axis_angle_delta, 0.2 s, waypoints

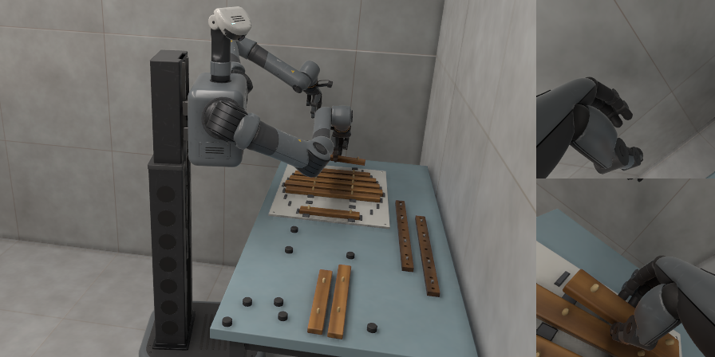R 476 281 78, 0 3 -100, 22 98 3, 30, tips 16 23 123, 26 70 124, 6 70 125, -14 43 56. L 408 563 167, 0 1 -100, -26 -97 -1, 40, tips 17 -18 124, 26 -75 124, 6 -75 125, -13 -40 66. Base. Camera 188 -1777 814, 1 93 -38, 100 0 4

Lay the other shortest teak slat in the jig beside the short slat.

right position: -0.5 3.2 -1.7; rotation: 0.20 -0.23 0.95 2.8; gripper: 1.5; thumb: 0.1 1.4 -0.3; index: 0.0 -0.7 -0.2; middle: 0.0 -0.6 -0.2; ring: 0.0 0.0 0.0
left position: 0.0 0.0 0.0; gripper: 4.0; thumb: 0.0 0.0 0.0; index: 0.0 0.0 0.0; middle: 0.0 -0.1 0.0; ring: 0.0 0.0 0.0
base: 0.0 0.0 0.0
